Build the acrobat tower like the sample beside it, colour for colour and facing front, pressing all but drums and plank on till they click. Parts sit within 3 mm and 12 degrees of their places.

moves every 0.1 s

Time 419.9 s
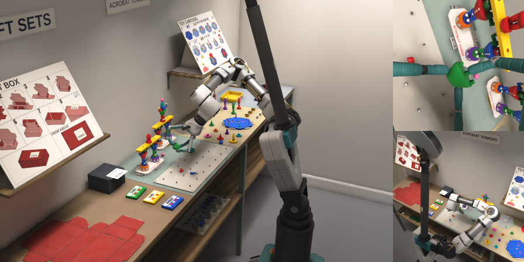C524 R472731717439577515480466592035t500477667i520512667m479512667e550653785

R475474495508507524500
R475474495508507524500
R474475495508507524500
R473475496508506525500
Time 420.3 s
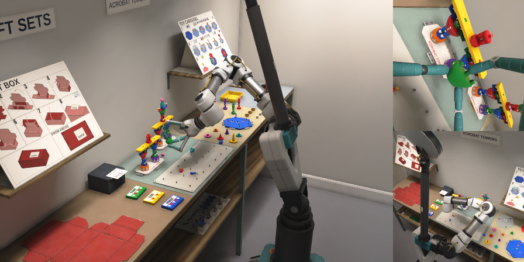C524 R463723717423559526496455589035t500477667i520512667m479512667e544648776

R472475496508505525500e480492471
R471475497507505525500e479496470
R470476498507505525500e479497470
R469477498507504525500e478503473
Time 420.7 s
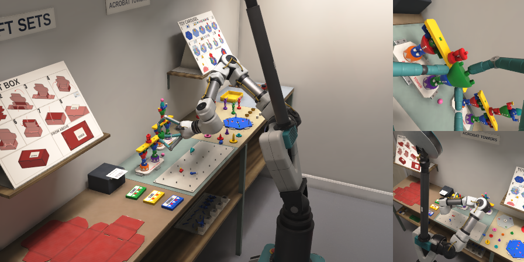C524 R454714717413535535514449585035t500477667i520512667m479512667e538646767

R468479499506504524500e479505475
R470481500505503521500t500502500i497499499m503499498
R472485502504502517500
R476490503503501512500e491503488
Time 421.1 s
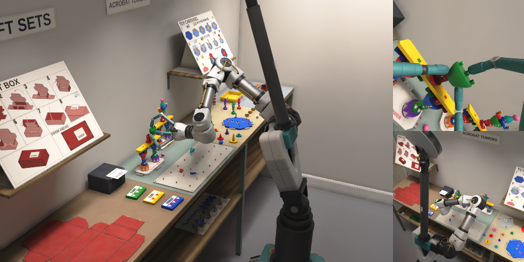C524 R444707718409512539528449582035t500476668i520512667m479512666e532647760

R483493503e495499489
Re498497492
hold
hold
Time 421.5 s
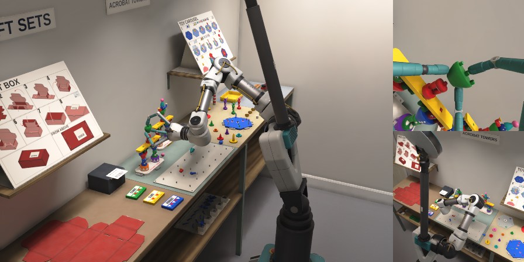C524 R439705719408506540532450581035t500476668i520513667m479512666e531646757

hold
hold
R501500499501501500500
R501502499501502499500
R501505499501503499500
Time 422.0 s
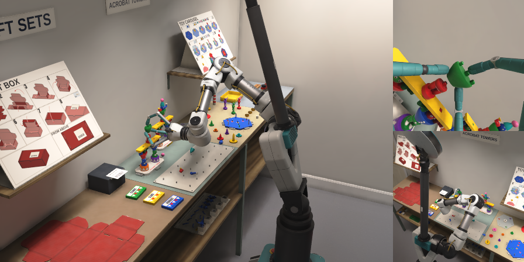C524 R439705719409506540532450580035t500476668i520513667m479512666e530646756

R501506498500503498500e495501491
R501507498500503499500e496496487
R501506499e497495487
R501504499e498496490
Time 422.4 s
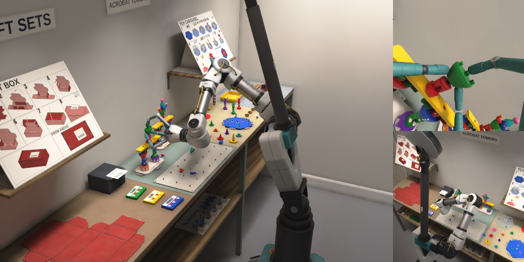C524 R439707719410507543534449579035t500476668i520513667m479512666e529645753

hold
hold
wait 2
Ri498498499m502499499
Rt500501500i499499500m501500500
